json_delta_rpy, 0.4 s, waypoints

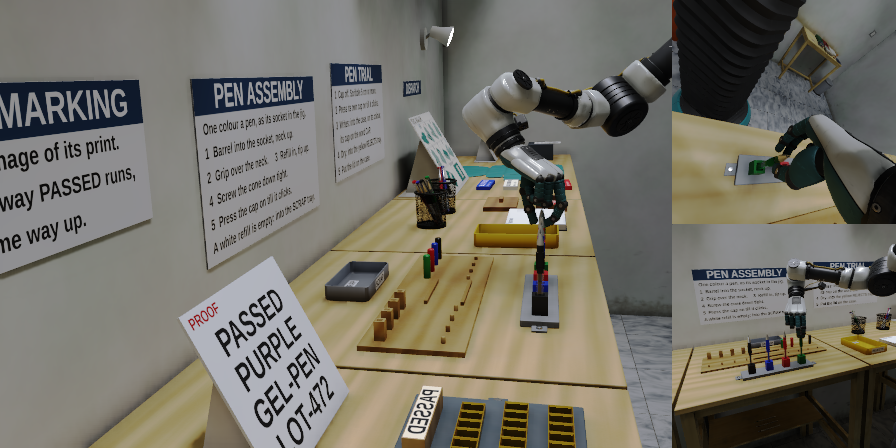R 387 -390 131, 0 0 -100, -15 99 0, 15, tips 15 31 125, 24 62 125, 6 62 125, -10 40 66, -21 39 60. Base. Camera 1478 355 394, -62 -76 -20, -77 64 -5

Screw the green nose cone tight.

{"arm": {"position": {"x": -0.1, "y": 0.2, "z": -0.8}, "rotation": {"roll": -0.1, "pitch": 0.1, "yaw": -1.1}, "grip": 0.10, "thumb": {"thumb_x": 0.0, "thumb_y": 4.5, "thumb_z": 0.0}, "index": {"index_x": 0.0, "index_y": -3.5, "index_z": 0.0}, "middle": {"middle_x": 0.0, "middle_y": -3.0, "middle_z": 0.0}, "ring": {"ring_x": -0.1, "ring_y": 0.0, "ring_z": 0.1}, "little": {"little_x": 0.0, "little_y": 0.2, "little_z": -0.3}}}
